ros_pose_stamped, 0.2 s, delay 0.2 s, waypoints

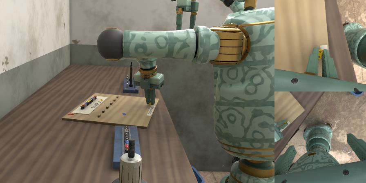R 395 -118 1171, 0 0 -100, 0 -100 0, 110. L 421 86 881, 4 -28 -96, -99 -13 0, 9. Camera -229 1091 1205, 57 -79 -23, -81 -59 5
right_pose: {position: {x: 0.3950, y: -0.1181, z: 1.1711}, orientation: {x: 1.000, y: 0.000, z: -0.001, w: 0.000}}
right_gripper: {position: 0.1100}
left_pose: {position: {x: 0.4214, y: 0.0859, z: 0.8812}, orientation: {x: 0.745, y: -0.652, z: 0.109, w: 0.094}}
left_gripper: {position: 0.0093}

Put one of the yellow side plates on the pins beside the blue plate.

right_pose: {position: {x: 0.3941, y: -0.1180, z: 1.1716}, orientation: {x: 1.000, y: -0.006, z: -0.001, w: 0.000}}
left_pose: {position: {x: 0.4065, y: 0.1420, z: 0.9133}, orientation: {x: 0.778, y: -0.615, z: 0.097, w: 0.086}}
left_gripper: {position: 0.0068}
